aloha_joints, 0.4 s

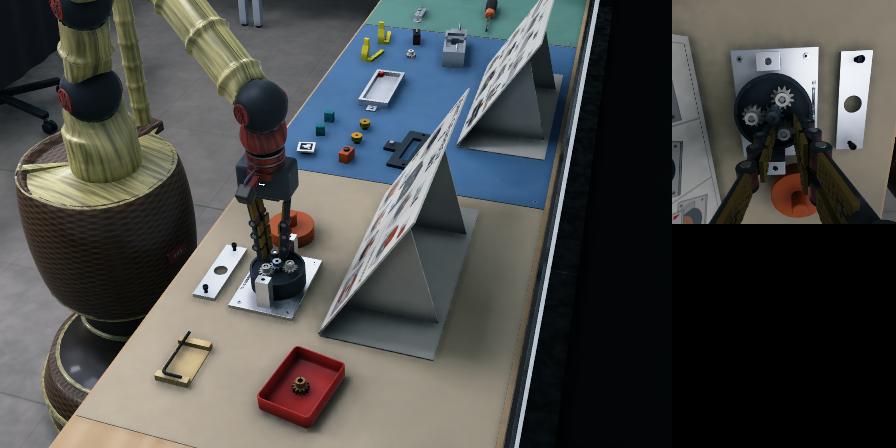R joints 17 14 24 83 0 60 -119, 611 -170 68, 0 1 -100, -98 -21 0, 23. Torso joints 22. Base. Camera 1268 -1044 933, -41 68 -60, 86 51 -2
[0.289, 0.240, 0.415, 1.442, 0.008, 1.040, -2.078, 0.18, 0.022, 0.000, 0.000, 0.000]

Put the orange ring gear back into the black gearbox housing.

[0.287, 0.229, 0.398, 1.434, 0.007, 1.078, -2.093, 0.30, 0.022, 0.000, 0.000, 0.000]
